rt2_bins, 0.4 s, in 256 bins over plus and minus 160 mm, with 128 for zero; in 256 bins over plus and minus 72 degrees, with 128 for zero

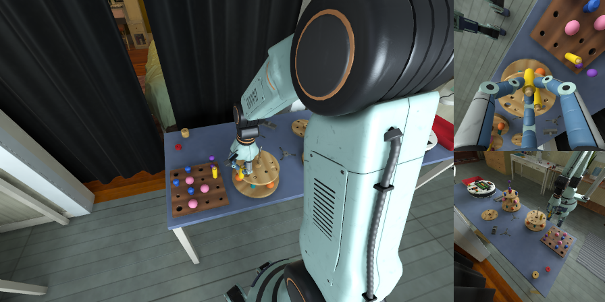R 369 -93 190, 0 0 -100, 98 -17 0, 16, tips 0 -17 146, 14 8 146, -13 7 146. Base. Camera 41 170 745, 58 -34 -74, -51 -86 0

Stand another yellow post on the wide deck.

0 119 60 135 128 128 127 253 128 128 128 128 128 128 128 128 128 128 128 128
